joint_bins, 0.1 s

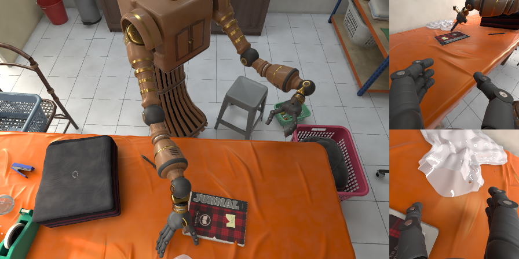R joints 53 25 38 -11 -52 98, 788 -640 842, 51 -54 -67, -44 -83 34, 126, tips 0 -75 145, 23 74 147, 0 74 147, -23 74 147. L joints 49 0 53 69 -87 6, 729 21 916, 12 -93 -34, -99 -8 -13, 79, tips 0 49 145, 23 -48 147, 0 -48 147, -23 -48 147. Torso joints 658. Camera 929 -683 1878, -39 36 -84, 68 74 0

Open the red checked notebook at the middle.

116 129 149 135 119 126 255 128 128 128 128 128 128 128 128 128 128 128 128 128 128 129 128 128 128 162 128 128 128 128 128 128 128 128 128 128 128 128 128
